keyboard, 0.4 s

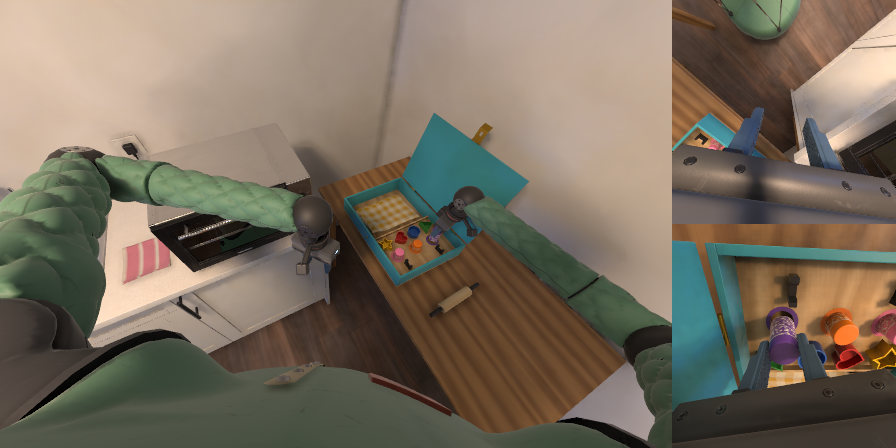R 388 780 550, -12 99 12, -75 -1 -66, 33. L -50 608 319, 0 100 0, -88 0 47, 50. Base. Camera 872, 0 80 60, 100 0 0

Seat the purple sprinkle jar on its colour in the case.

R> f1 w1 x10
